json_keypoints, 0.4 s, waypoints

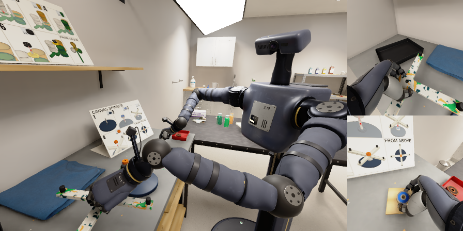R 485 -436 23, 47 3 -88, 6 -100 0, 20, tips 16 23 124, 15 71 125, 6 44 64, -10 40 58, -22 41 52. L 769 141 152, 20 -48 -85, -92 -39 1, 23, tips 15 -20 124, 15 -71 125, 6 -45 62, -10 -42 56, -22 -41 51. Camera 694 555 512, -28 -92 -28, -96 28 2
{"right": {"points": [429.3, -439.4, 129.5, 484.1, -415.8, 23.5, 486.6, -455.3, 23.4], "thumb": [15.6, 22.5, 124.0], "index": [15.0, 70.7, 125.0], "middle": [6.5, 43.5, 64.3], "ring": [-10.0, 40.3, 57.7], "little": [-21.5, 40.7, 52.2]}, "left": {"points": [744.7, 199.4, 254.1, 748.9, 133.0, 152.0, 788.5, 149.9, 151.7], "thumb": [15.3, -19.7, 124.4], "index": [15.4, -70.9, 125.4], "middle": [6.1, -44.7, 62.3], "ring": [-10.3, -42.5, 56.0], "little": [-21.8, -41.4, 51.1]}}

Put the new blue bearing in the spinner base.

{"right": {"points": [429.9, -438.4, 148.4, 485.1, -421.6, 42.4, 486.7, -447.1, 42.3], "thumb": [14.3, 31.7, 121.9], "index": [16.3, 60.6, 123.2], "middle": [6.5, 44.5, 63.1], "ring": [-9.6, 41.2, 57.1], "little": [-21.5, 41.7, 51.2]}, "left": {"points": [744.9, 199.3, 254.8, 756.1, 135.9, 152.6, 781.6, 146.8, 152.4], "thumb": [17.9, -44.7, 118.4], "index": [18.6, -45.4, 117.3], "middle": [6.2, -44.7, 62.2], "ring": [-10.5, -42.8, 55.8], "little": [-21.2, -40.7, 51.4]}}
